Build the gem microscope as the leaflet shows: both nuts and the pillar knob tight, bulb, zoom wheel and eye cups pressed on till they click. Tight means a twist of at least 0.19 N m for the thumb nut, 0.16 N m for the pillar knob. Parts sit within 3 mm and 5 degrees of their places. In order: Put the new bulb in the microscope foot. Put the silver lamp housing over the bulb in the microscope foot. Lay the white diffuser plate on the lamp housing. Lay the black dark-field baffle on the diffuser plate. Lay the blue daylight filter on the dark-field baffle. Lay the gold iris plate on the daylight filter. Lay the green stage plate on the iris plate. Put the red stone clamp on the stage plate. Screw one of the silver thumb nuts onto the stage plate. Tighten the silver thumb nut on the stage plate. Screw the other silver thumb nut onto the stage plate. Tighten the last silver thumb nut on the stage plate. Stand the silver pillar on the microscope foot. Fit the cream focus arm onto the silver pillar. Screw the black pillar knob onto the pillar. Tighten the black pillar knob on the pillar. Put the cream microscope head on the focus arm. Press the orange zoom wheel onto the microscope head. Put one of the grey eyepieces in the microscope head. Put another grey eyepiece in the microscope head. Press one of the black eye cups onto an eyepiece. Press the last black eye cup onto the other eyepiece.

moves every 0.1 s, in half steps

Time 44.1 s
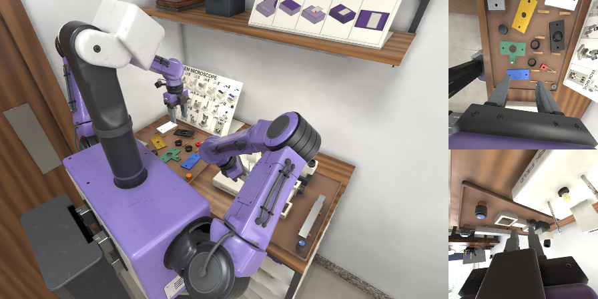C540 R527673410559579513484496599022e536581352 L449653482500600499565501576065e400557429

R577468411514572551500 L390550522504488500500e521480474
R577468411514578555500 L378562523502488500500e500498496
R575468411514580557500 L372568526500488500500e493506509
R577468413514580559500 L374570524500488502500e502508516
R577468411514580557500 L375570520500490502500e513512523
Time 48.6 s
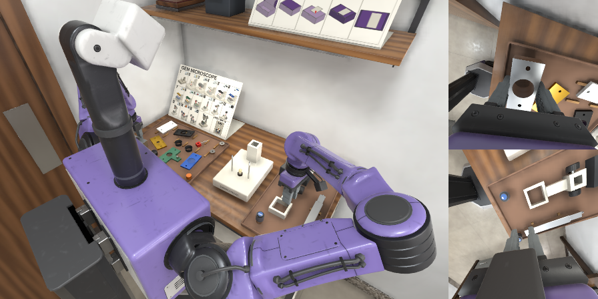C540 R553664381500600500571500570022e564584301 L392692491500600500550500586052e397569442

L500464500
L500476500
L500486500
hold
hold
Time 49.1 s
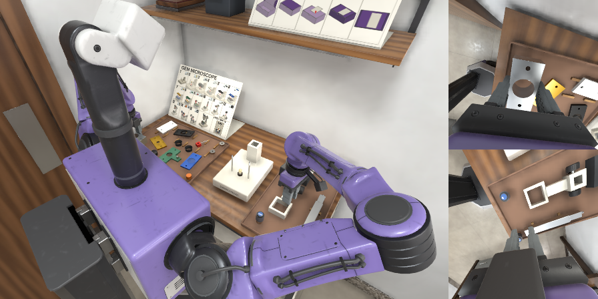C540 R553664381500600500571500570022e564584301 L392688491500600500550500586052e397567439

hold
hold
L515480492
L534464484
L567452469
L598450455500502500500
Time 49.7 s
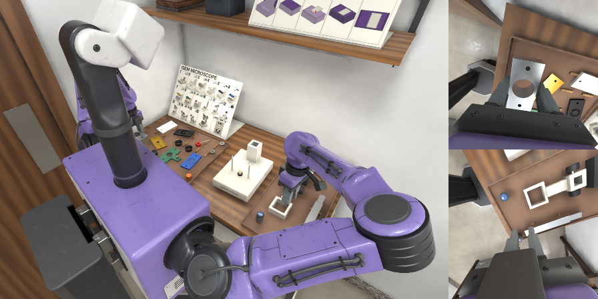C540 R553664381500600500571500570022e564584301 L396684490500600500550500586052e400563437

L619452445e573454452
L628454442
L632458439
L632460437498502500500
L634462437
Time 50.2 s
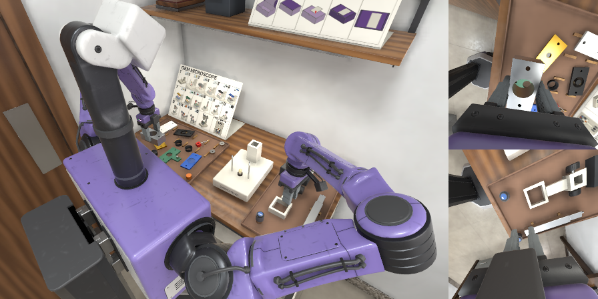C540 R553664381500600500572500570022e563584301 L421675479500600500551500586052e414555427

L634464437500502500500
L636466437
L636468437500502500500
L636468437e562490445
L636470437e563494447
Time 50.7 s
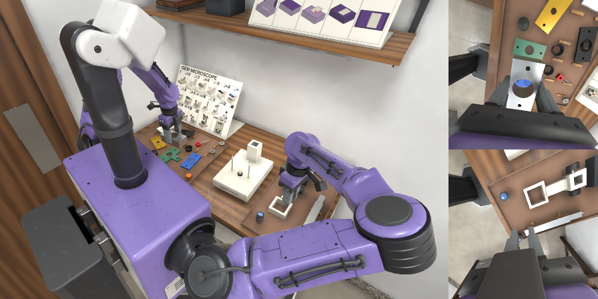C540 R553664381500600500571500570022e563584301 L448669467499600501552500585052e427551415

L638472437500502498500e561500449
L638476437e557504454
L640478436e558508456
L640480436500502498500e558514459
L640482436e558518463
